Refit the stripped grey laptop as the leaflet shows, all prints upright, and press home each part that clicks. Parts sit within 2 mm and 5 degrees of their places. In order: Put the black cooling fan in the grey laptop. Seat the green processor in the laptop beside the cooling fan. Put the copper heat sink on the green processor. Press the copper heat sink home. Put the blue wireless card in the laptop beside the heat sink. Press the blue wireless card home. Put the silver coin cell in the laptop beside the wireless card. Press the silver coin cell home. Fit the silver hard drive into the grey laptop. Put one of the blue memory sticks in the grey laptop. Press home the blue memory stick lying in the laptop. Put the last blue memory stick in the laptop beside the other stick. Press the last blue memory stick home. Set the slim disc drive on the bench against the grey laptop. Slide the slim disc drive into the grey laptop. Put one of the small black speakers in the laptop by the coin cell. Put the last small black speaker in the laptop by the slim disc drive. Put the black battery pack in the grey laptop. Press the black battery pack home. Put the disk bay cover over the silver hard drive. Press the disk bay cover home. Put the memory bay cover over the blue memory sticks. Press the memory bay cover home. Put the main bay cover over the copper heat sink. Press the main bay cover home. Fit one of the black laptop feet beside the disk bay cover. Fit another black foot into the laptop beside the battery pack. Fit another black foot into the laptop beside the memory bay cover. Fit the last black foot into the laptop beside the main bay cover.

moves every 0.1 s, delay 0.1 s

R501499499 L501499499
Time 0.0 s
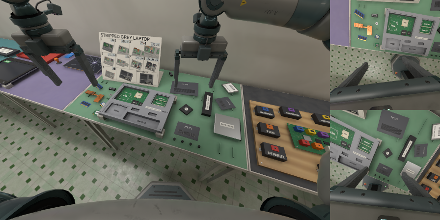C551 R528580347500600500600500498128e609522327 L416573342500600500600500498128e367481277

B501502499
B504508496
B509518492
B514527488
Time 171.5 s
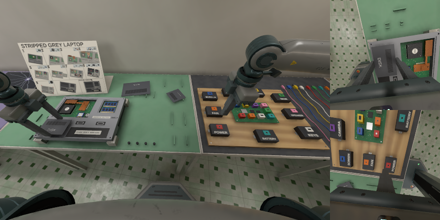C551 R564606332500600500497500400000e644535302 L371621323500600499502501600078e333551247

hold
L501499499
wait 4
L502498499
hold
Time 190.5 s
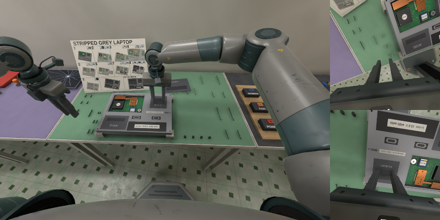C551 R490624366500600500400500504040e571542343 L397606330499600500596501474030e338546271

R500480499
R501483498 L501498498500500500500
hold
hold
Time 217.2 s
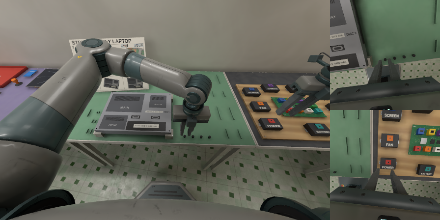C551 R628604330500600500599500488040e665547254 L523627318500600500600500497022e443551346

L499511499
hold
hold
hold
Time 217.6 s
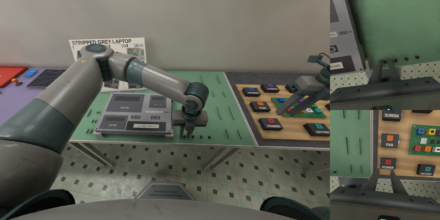C551 R628604330500600500599500488040e665547254 L523633318500600500600500497022e443554346

hold
L499499499500500500478
hold
hold
hold
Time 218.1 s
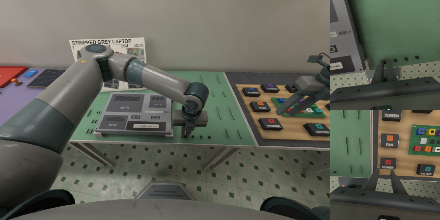C551 R628604330500600500599500488040e665546254 L523633318500600500600500497010e443554346

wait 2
L497487499
L494475499
L482459500
L468453501
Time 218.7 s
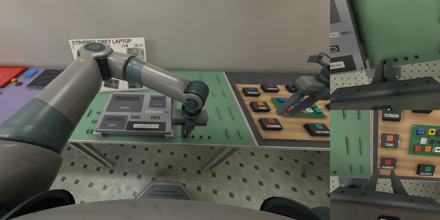C551 R628604330500600500599500488040e665546254 L522631318500600500600500497009e442552346

L450458502
L437470502
L428484502
L424492502
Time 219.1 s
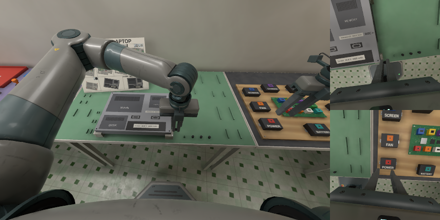C551 R628604330500600500599500488040e665546254 L508616319501600500600499497009e427543345

L423497502
L423499502
L424500502e420498465
L424500502e419499458
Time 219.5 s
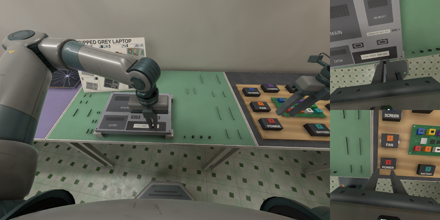C551 R628604330500600500599500488040e665547254 L483614320501600500600499497009e400543338

L424499502
L424499503
L423499502
L424499502
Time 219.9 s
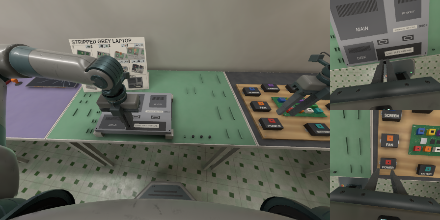C551 R628603330500600500599500488040e665546254 L458614321501600500600499497009e372542322

L425499502
L429500502e449504432
L438503502
L450507502
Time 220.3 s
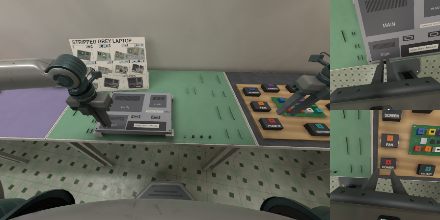C551 R628604330500600500599500488040e665546254 L433614322501600500600499497009e351545299

L468513501
L484514500
L495511500
hold
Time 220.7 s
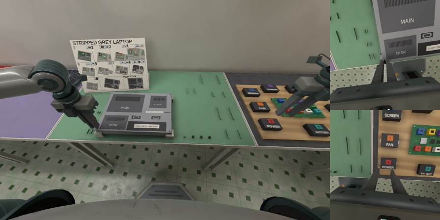C551 R628605331500600500599500488040e665547254 L420618322500600500600500497009e343548286

hold
hold
hold
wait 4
L500500499
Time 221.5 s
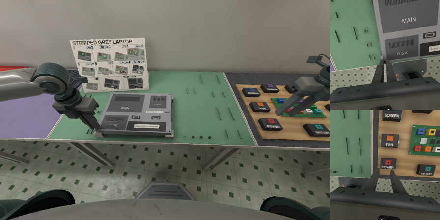C551 R628605331500600500599500488040e665547254 L419620322500600500600500497009e343549285

L500502499
L500503499
L499504499
L499504499
L499504498
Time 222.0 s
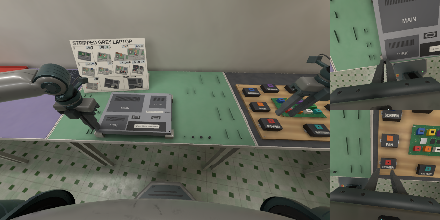C551 R628605331500600500599500488040e665547254 L419621322500600500600500497009e343549286

L500504499
L500504499
hold
hold
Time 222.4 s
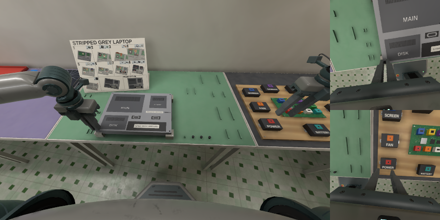C551 R628605331500600500599500488040e665547254 L419622322500600500600500497009e343550286

hold
L500502499
L500504499
L500507499
L499511499
L500513499500500499500
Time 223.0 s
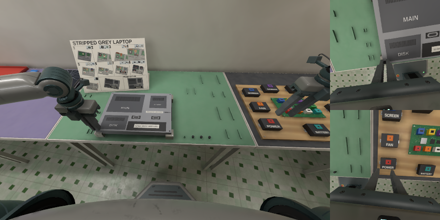C551 R628605331500600500599500488040e665547254 L419623323500600500600500497009e343550286

L500516499
L499516499
L499515499
L499510499
L499505499
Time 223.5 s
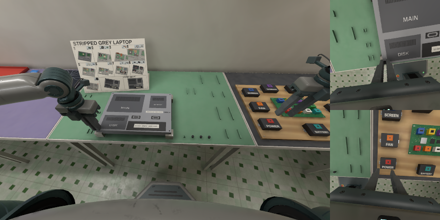C551 R628605331500600501599500488040e665547255 L419623323500600500600500497010e342550286

L499502499
L499499499
hold
hold
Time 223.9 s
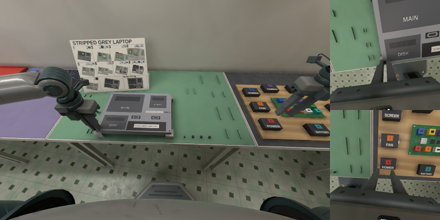C551 R628605331500600500599500488040e665547255 L419623322500600500600500497010e343550285

hold
hold
L500499499500500500512
hold
hold
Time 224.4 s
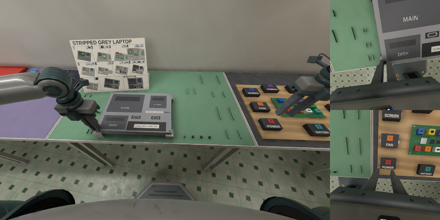C551 R628604331500600500599500488040e665547254 L419623322501600500600499497019e343550285

hold
L500498499
L499493499
L499488499
L499486499
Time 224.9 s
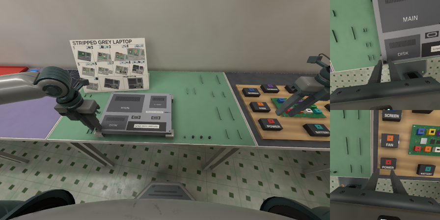C551 R628605331500600500599500488040e665547254 L419622322500600500600499497022e343550285

L500487499
L500492499
hold
hold
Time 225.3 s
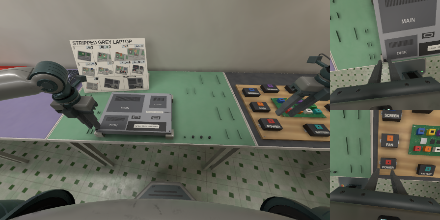C551 R628605331500600500599500488040e665547254 L419618322500600500600500497022e343549285

hold
L513499499
L528499498e516494530
L550499497
L564499497
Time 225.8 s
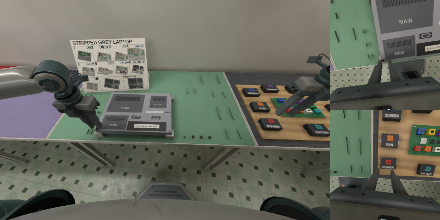C551 R628604331500600500599500488040e666547254 L423618322501600500600499497022e345548289

L575499496
L579499495500500500500
L580499495
L580499495e583496566
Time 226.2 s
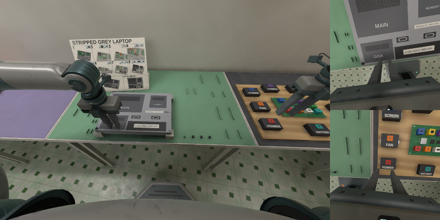C551 R628604330500600500599500488040e665547254 L446617321500600500600500497022e362546313

L580499495e585494557
Re501500502 L581499495e588496549
L581499495
L581498496
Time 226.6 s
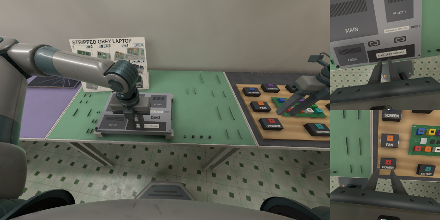C551 R628604330500600500599500488040e665546254 L473616320499600500600501497022e390543334

L580499496
L579499496
L579499496501500499500
L576500496
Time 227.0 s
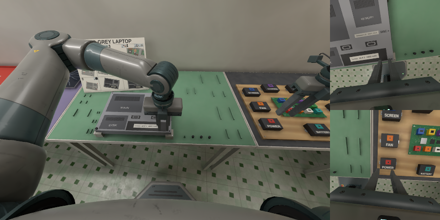C551 R628604330500600500599500488040e665547254 L501617319499600500600501497022e420544344

L569501496
L558502497
L542504498
L528505499
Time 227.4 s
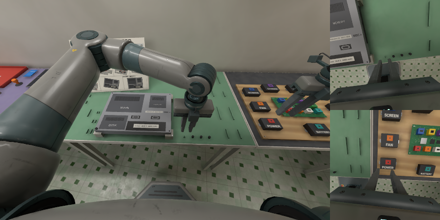C551 R628604330500600500599500488040e664546254 L525617318499600500600501497022e445545346

L514506499
L506505499
hold
hold
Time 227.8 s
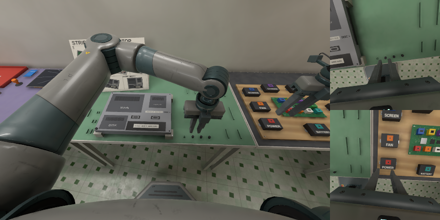C551 R628604330500600500599500488040e665546254 L532619318500600500600500497022e452546345

L499499500500500500500
hold
hold
L499499499
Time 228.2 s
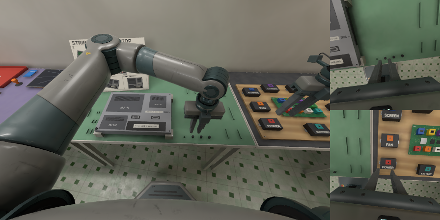C551 R628604330500600500599500488040e665546254 L533620318500600500600500497022e452547345

L499504498
L500513498e502506500
L500523498
L500529498
L499529499
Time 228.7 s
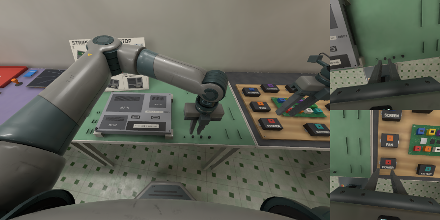C551 R628604330500600500599500488040e665546254 L533623318500600500600500497022e453548345

L499524498
L499515499
L499507499
hold
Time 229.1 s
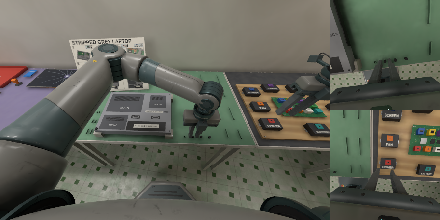C551 R628604330500600500599500488040e665546254 L533632317500600500600500497022e453554345

hold
hold
L499499499500500500478
hold
hold
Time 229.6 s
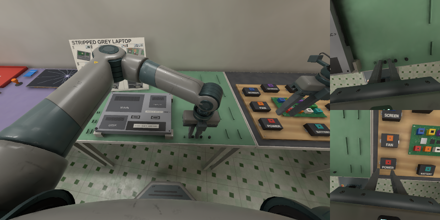C551 R628604330500600500599500488040e665546254 L533633318500600500600500497020e453554345

hold
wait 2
L496489500
L491478500
L476468501
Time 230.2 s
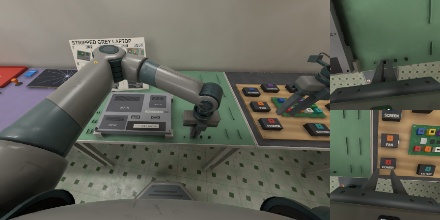C551 R628604330500600500599500488040e664546254 L533632317500600500600500497009e453554345

L460465502
L447469504
L442476504
L446484504
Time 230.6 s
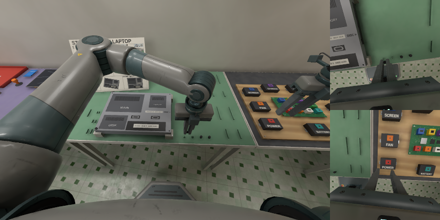C551 R628604330500600500599500488040e664546254 L522622318500600501600500497009e442547346

L454490503
L468498502
L481504501
L491506500
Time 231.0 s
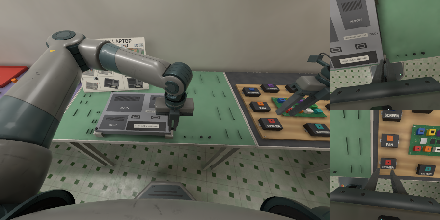C551 R628604330500600500599500488040e665546254 L506618320500600500600500497009e425545345

hold
hold
hold
hold
hold
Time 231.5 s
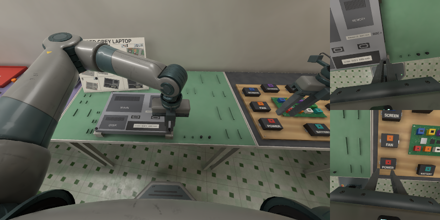C551 R628604330500600500599500488040e665546254 L504619320500600500600500497009e423546345

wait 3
L500500498
L500502497
L500503497e500500501
Re499499503 L499504497
L499503498
L499505499
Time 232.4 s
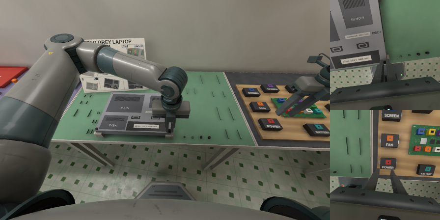C551 R628605330500600500599500488040e665547254 L504621319500600500600500497009e424547345

L499503500
L499504499
L499502499
hold
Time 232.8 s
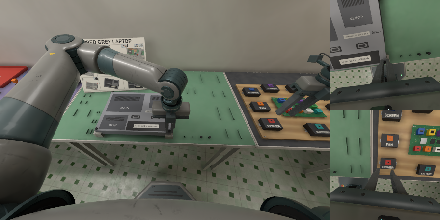C551 R628604330500600500599500488040e665546254 L504622319500600500600500497009e424547345

hold
L499503499
L499505499
L499508499
L499511499
L499514499
